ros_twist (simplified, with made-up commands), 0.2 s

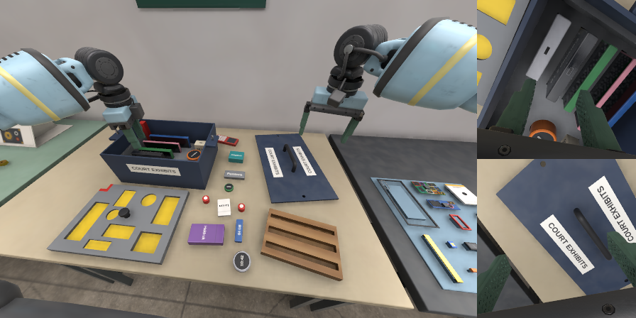R 608 -195 1043, 0 0 -100, 25 97 0, 104. L 580 366 1002, 0 1 -100, 96 28 1, 44. Base. Head 6 43. Camera 201 8 1304, 73 7 -68, 10 -100 0

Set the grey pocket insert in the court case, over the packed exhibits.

right_twist: {linear: {x: 0.000, y: 0.000, z: 0.000}, angular: {x: 0.00, y: 0.00, z: 0.00}}
right_gripper: {position: 0.104}
left_twist: {linear: {x: -0.216, y: -0.017, z: 0.050}, angular: {x: -0.03, y: -0.03, z: 1.20}}
left_gripper: {position: 0.044}
cmd_vel: {linear: {x: 0.000, y: 0.000}, angular: {z: 0.00}}
head: {pan: 0.00, tilt: 0.00}
